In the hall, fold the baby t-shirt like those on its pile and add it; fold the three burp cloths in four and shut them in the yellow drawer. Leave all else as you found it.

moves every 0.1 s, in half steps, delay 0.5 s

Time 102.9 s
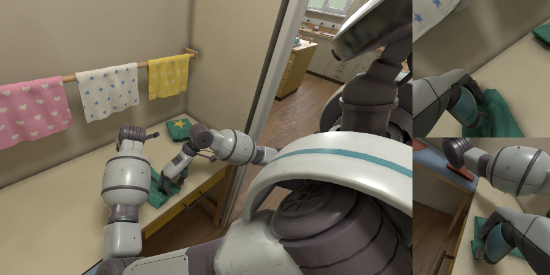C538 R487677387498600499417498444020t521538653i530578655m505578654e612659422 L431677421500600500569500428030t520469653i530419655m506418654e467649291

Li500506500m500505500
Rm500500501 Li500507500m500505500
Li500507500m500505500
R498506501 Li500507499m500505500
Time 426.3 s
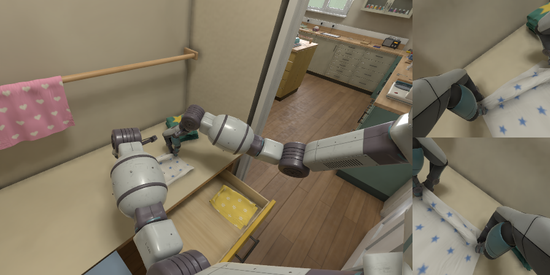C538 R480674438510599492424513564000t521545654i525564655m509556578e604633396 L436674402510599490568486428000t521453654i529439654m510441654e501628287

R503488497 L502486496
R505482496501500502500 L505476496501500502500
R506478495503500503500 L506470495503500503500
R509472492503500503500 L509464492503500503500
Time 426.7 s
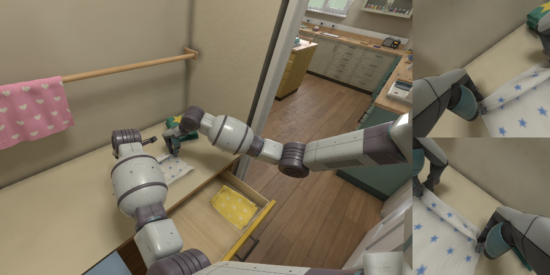C538 R480674438510599492424513564000t521545654i525564655m509556578e604633396 L436675402510599490568486428000t521453654i529439654m510441654e501628287

R511466491503500503500 L512456489503500503500
R512462489504500505500 L515452487504500505500
R517462486504500505500 L518452481504500505500
R521460482504500505500 L523452477504500505500
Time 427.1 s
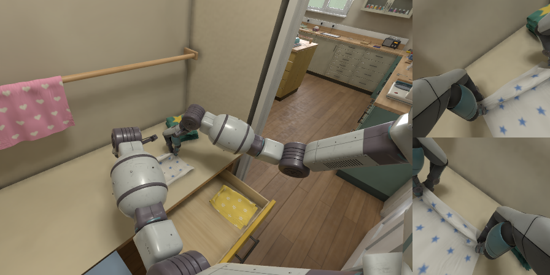C538 R481671437509599493424512564000t521545654i525564655m509556578e605633396 L437671401509599491569488428000t521453654i529439654m510441654e501629285

R524458479505500506500 L527450476505500503500
R526460478505500506500 L532454472505500503500
R527464473504500505500e531506502 L533456471504500505500e501510462
R527466473504500505500 L535456470505500506500
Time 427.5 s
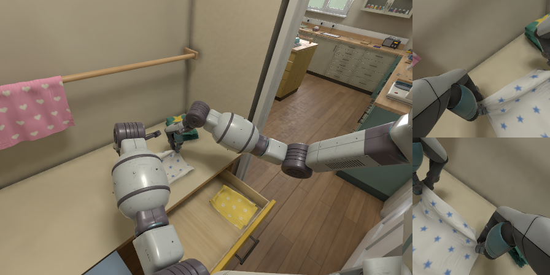C538 R484663435506600495424507564000t521545654i525564655m509556578e609635397 L440661399505600494569492428000t521453654i529439654m510441653e501630280

R527464476505500506500 L535458470504500505500
R530468474504500505500 L538460467504500505500
R530466471504500505500 L538458467504500505500
R530468471504500505500 L539462466504500505500
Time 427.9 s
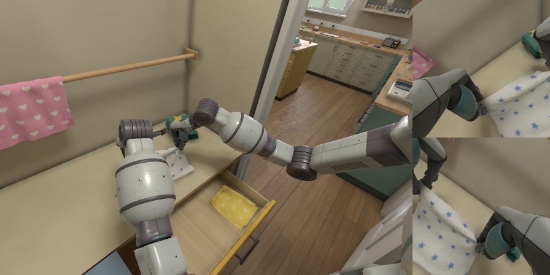C538 R489655430501600499424501565000t521545654i525563655m509556578e616637396 L446651393501600499569498428000t521453654i529439654m510441653e502633273

R533476471504500505500 L542468463504500505500
R533484471504500505500 L542478463505500503500
R533492468504500505500 L542484463505500503500
R532498470503500503500 L539490466503500503500
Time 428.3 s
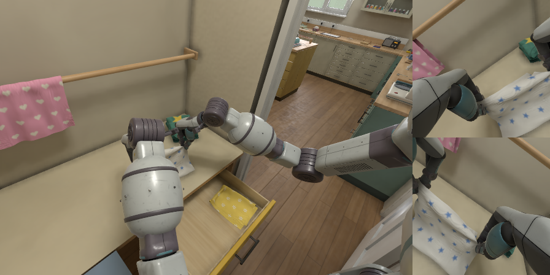C538 R495647425497600503424495564000t521545654i525563655m509556578e622639396 L453642387497600503569504428000t521453654i529440654m510441653e503635265

R529500472503500503500 L535494470
R524500479 L529496475501500502500
R521504482 L524500479
R517502486500500500500 L520500483
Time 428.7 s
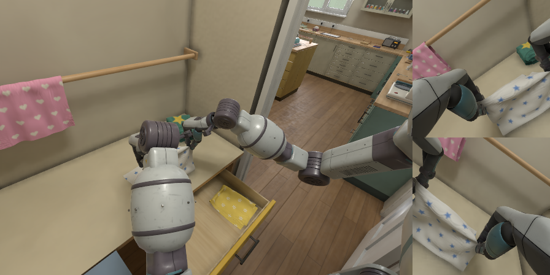C538 R502644418493600506424490564000t521545654i525563655m509556578e629641393 L462636379494600507569510429000t521453654i529440654m510441653e507639257

R512502489 L514500488
R503502497 L505502496
R495502504 L495506504
R491502508499500498500 L488508511
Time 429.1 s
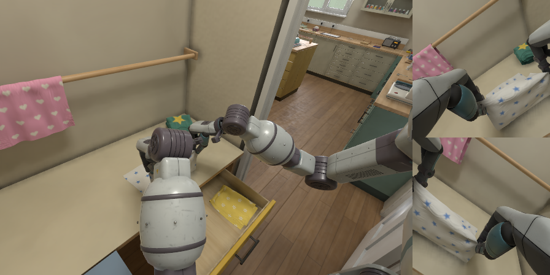C538 R507644413491599508424488564000t521545654i525563655m509556578e635643391 L469635373492599509569512429000t521453654i529440654m510441653e510641251

R489504509 L485508513499500498500
R486506512497500497500 L483510514497500497500
R485508513497500497500 L480512517
R483508517497500497500e484492512 L477516520497500497500
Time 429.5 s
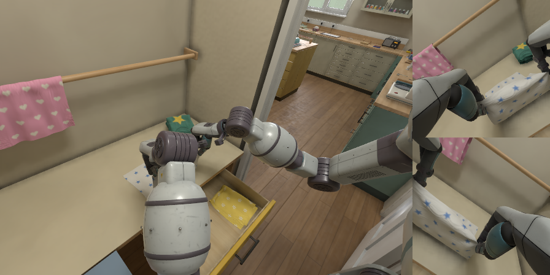C538 R508644412491599508424488564000t521545654i525563655m509556578e636644390 L470636372492599508569511429000t521453654i529440654m510441653e511641250

R482512519497500497500e482490513 L476518521497500497500
R480514520496500495500 L474520522496500498500
R479518518496500495500 L474524522496500498500
R479520518497500497500 L474528522497500497500
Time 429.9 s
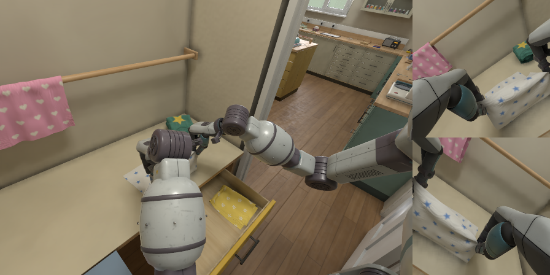C538 R506645415493600506424490564000t521545654i525563655m509556578e633643391 L467638375494600507569509428000t521453654i529440654m510441653e509640253

R479522518497500497500 L474528522497500497500
R480524517497500497500 L476528521497500497500
R479524518497500497500 L477530520497500497500
R480526517497500497500 L479532521497500497500
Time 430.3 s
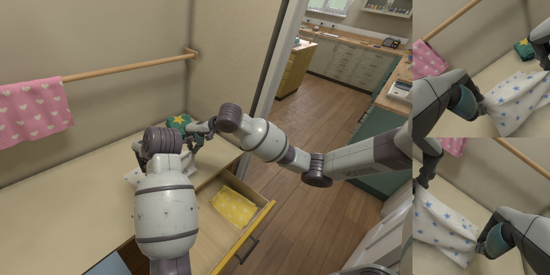C538 R502648419496600504424495564000t521545654i525563655m509556578e629641393 L461642379496600504569505428000t521453654i529440654m510441653e508639258

R482526519497500497500 L479530521497500497500
R482526519497500497500 L476530521497500497500
R480524517497500497500 L476530518497500497500
R480522517497500497500 L477528520497500497500
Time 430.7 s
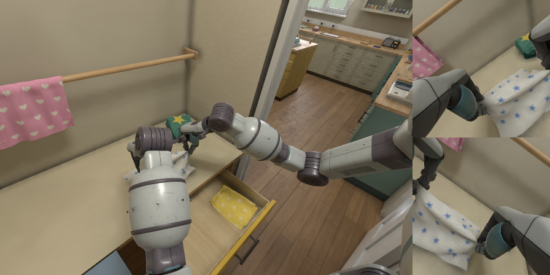C538 R497653422499600501424498564000t521545654i525563655m509556578e625640394 L456649384499600501569502428000t521453654i529439654m510441653e506638262

R480522517497500497500 L477528520497500497500
R482524519497500497500 L477530520497500497500
R482524519497500497500 L477530520496500498500
R482522519497500497500 L476526521496500498500
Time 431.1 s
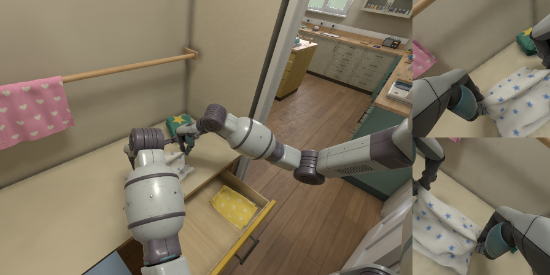C538 R493659426502600499424502564000t521545654i525564655m509556578e621639394 L452655388502600499569498428000t521453654i529439654m510441653e505637267

R482522516497500497500 L477528520497500497500
R481524514497500497500 L477530520497500497500
R479522516497500497500 L477530520497500497500
R480522517497500497500 L477526520497500497500
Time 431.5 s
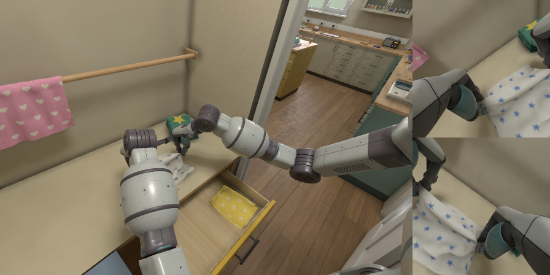C538 R489664430504600497424505564000t521545654i525564655m509556578e616638395 L447662392504600496569494428000t521453654i529439654m510441653e504635272

R485522516497500497500 L480524517497500497500
R486518515497500497500 L483522517497500497500
R486514512 L485520513
R489514509499502498500 L486516512499500498500
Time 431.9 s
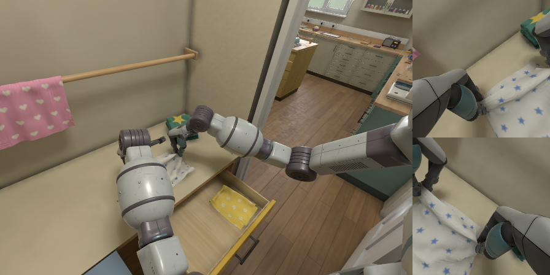C538 R485669433507600495424509564000t521545654i525564655m509556578e611636395 L442668397507600493569491428000t521453654i529439654m510441654e503632278

R492514507499502498500 L489516509
R492508507499500498500 L491510508499500498500
R494506505 L494508505
hold
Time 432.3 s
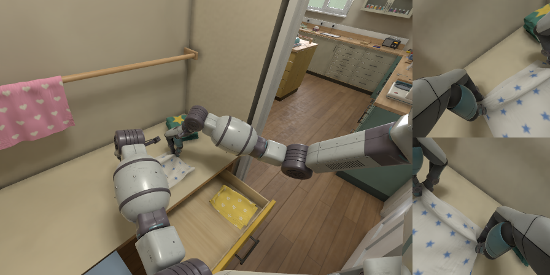C538 R482673436509599493424512564000t521545654i525564655m509556578e607634396 L439672400509599491569488428000t521453654i529439654m510441654e502630284

hold
R500500500 L500500500
hold
hold
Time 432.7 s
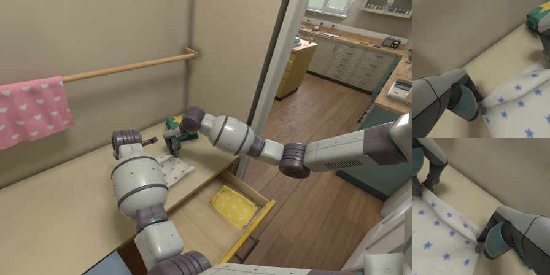C538 R481675438511599491424514564000t521545654i525564655m509556578e604633396 L437675402510599490568486428000t521453654i529439654m510441654e501628286

Rt504535485i506469484m500499502 Lt505468486i499519491m497506496
R498500501t502510495i501498498m500499506 L498500501t502494496i500496499m496488500
Rt500482499i497524500m500499508 Lt501520500i500476502m497471502
R497500503t500473500i496528501m500498510 L497498503t501530501i500467500m498471502
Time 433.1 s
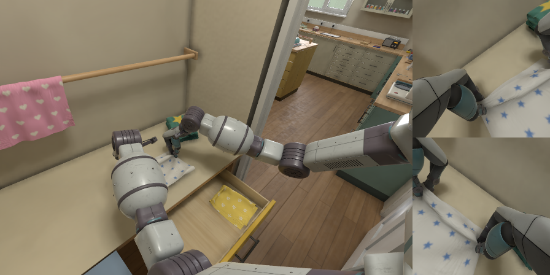C538 R481675438511599492424513564000t521545654i525564655m509556578e604633396 L437675402510599490568486428000t521453654i529439654m510441654e501628286

R495500504t500472500i496532499m500500509 L495500504t501530501i500469500m499481500
R495500504t500486500i498515499m500499505 L494500505t500514500i500484499m499487500
R494500505t500497500m500501503 L494500505i500496500m500492500
R494500505 L494500505
R494496505i500499500 L494498505t500499500i500501500
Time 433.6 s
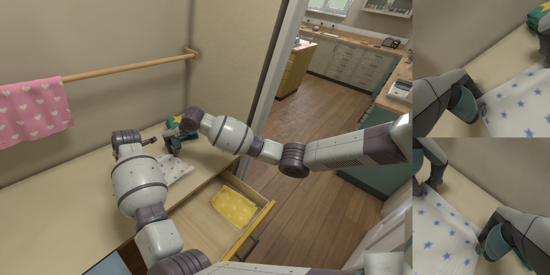C538 R480675438511599492424513564015t521533653i523582655m509554587e604633396 L436675402510599490568486428029t521467653i530419656m506416655e501628287

R495494507 L494492502
R495490510 L491486502501500502500
R494486511501500502500 L489478502501502502500
R494482511 L490476501501504502500
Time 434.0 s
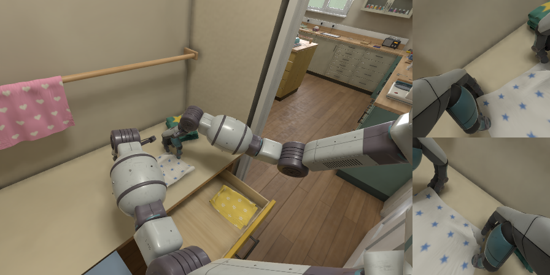C538 R479675439511599491424514564036t521519653i521597654m509554593e603632396 L435675403510599490568486428057t521481653i530404655m506404655e500627288

R495480507501500502500 L496476501503506503500
R498478504503498503500 L500478500503508503500
R500476500503494503500 L502478499501508502500
R502474499503492503500 L501476502501510502500
